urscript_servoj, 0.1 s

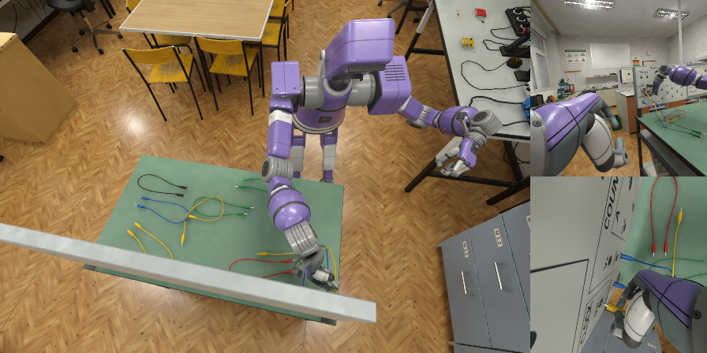R joints 97 9 -25 50 47 -85 139, 747 -74 209, 57 76 -31, -7 -33 -94, 0, tips 18 35 106, 19 55 109, 6 46 62, -11 44 56. L joints 12 46 53 120 106 -80 -2, 372 341 231, 22 -62 -75, -88 20 -42, 10, tips 17 -29 106, 17 -65 108, 6 -44 74, -10 -40 66. Torso joints 432. Base. Camera 813 -249 1018, -49 -3 -87, 2 100 -4
servoj([1.6987, 0.1615, -0.4413, 0.8747, 0.8243, -1.4834, 2.4322]) # right
rq_move(254) # right
set_thumb([0.018, 0.035, 0.106]) # right
set_index([0.019, 0.055, 0.109]) # right
set_middle([0.006, 0.046, 0.062]) # right
set_ring([-0.011, 0.044, 0.056]) # right
servoj([0.2168, 0.7985, 0.9243, 2.0919, 1.8517, -1.3940, -0.0362]) # left
rq_move(228) # left
set_thumb([0.017, -0.029, 0.106]) # left
set_index([0.017, -0.065, 0.108]) # left
set_middle([0.006, -0.044, 0.074]) # left
set_ring([-0.010, -0.040, 0.066]) # left
set_torso([0.432])
set_base([0.000, 0.000, 0.0000])

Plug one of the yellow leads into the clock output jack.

servoj([1.6879, 0.1658, -0.4473, 0.9003, 0.7951, -1.4625, 2.4699]) # right
set_thumb([0.020, 0.047, 0.100]) # right
set_index([0.022, 0.043, 0.101]) # right
servoj([0.2172, 0.7991, 0.9230, 2.0920, 1.8511, -1.3932, -0.0357]) # left
rq_move(227) # left
set_middle([0.006, -0.043, 0.074]) # left
set_base([0.000, 0.000, -0.0002])
